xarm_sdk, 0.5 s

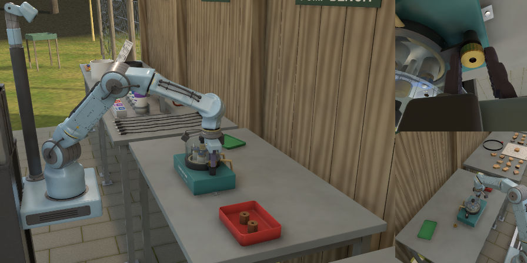R 564 -294 111, 0 0 -100, -17 -99 0, 28. Base. Camera 102 -1548 671, 30 90 -32, 95 -32 -1
arm.set_servo_cartesian([564.1, -293.9, 111.2, -179.8, 0.2, -9.9])
arm.set_gripper_position(334)
base.move(0.0, 0.0, 0.0)

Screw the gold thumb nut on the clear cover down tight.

arm.set_servo_cartesian([576.4, -305.8, 111.0, -180.0, -0.3, -74.0])
arm.set_gripper_position(241)
base.move(0.0, -0.2, 0.0)
